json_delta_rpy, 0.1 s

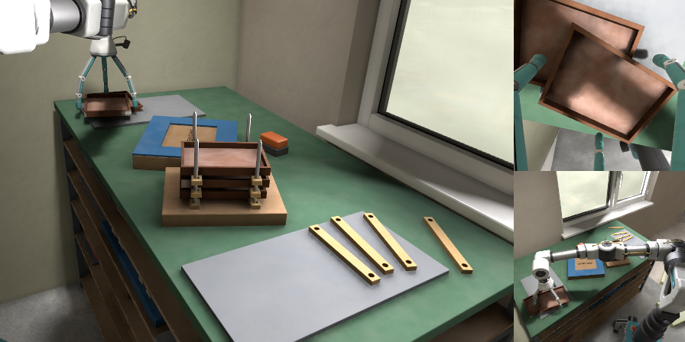R 706 110 843, 0 0 -100, -76 -66 0, 175, tips 0 -94 200, 82 47 200, -82 47 200. Base. Camera -362 -807 1290, 84 31 -44, 38 -92 8

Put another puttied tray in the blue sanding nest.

{"arm": {"grip": 0.94, "thumb": {"thumb_x": 0.0, "thumb_y": 6.0, "thumb_z": 0.0}, "index": {"index_x": -5.0, "index_y": -3.0, "index_z": 0.0}, "middle": {"middle_x": 5.0, "middle_y": -3.0, "middle_z": 0.0}}}
